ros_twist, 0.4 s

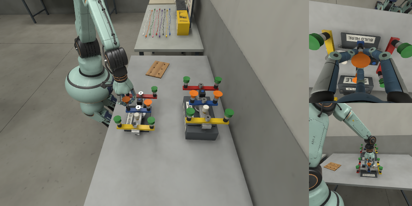R 251 -328 139, 0 0 -100, 40 92 0, 14, tips 0 -14 146, 13 7 145, -13 8 146. Base. Camera 455 -877 723, -7 68 -73, 100 7 -3

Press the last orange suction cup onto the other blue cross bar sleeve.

twist: {linear: {x: 0.000, y: -0.001, z: -0.023}, angular: {x: 0.00, y: 0.00, z: 0.00}}
gripper: {position: 0.000}
thumb: {thumb_x: 0.000, thumb_y: 0.000, thumb_z: 0.000}
index: {index_x: 0.000, index_y: 0.000, index_z: 0.000}
middle: {middle_x: 0.000, middle_y: 0.000, middle_z: 0.000}
cmd_vel: {linear: {x: 0.000, y: 0.000}, angular: {z: 0.000}}
